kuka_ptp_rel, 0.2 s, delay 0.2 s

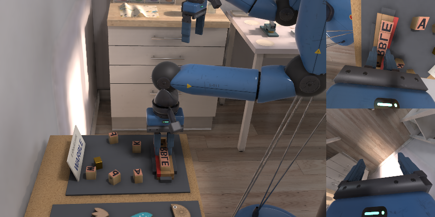R joints -9 16 97 0 -113 9, 514 -143 201, 0 0 -100, 0 100 0, 94. L joints 18 -10 97 0 -87 -72, 357 306 36, 0 -1 -100, 81 59 0, 23. Torso joints 817. Base. Camera -35 998 651, 43 -74 -52, -85 -52 4

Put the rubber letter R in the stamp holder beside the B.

L: GRIP(32.9)
